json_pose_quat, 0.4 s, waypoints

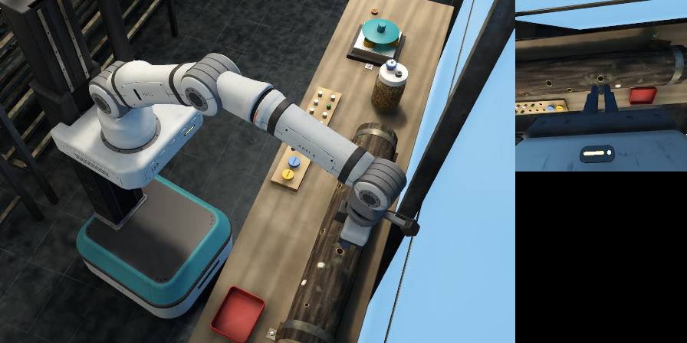R 737 -59 201, -11 -2 -99, 19 -98 0, 11. Base. Camera 839 -567 1161, -30 47 -83, 84 54 0
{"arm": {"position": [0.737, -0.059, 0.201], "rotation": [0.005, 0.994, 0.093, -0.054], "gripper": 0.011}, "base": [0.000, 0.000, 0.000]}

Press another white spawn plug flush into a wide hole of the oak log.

{"arm": {"position": [0.737, -0.059, 0.195], "gripper": 0.000}}
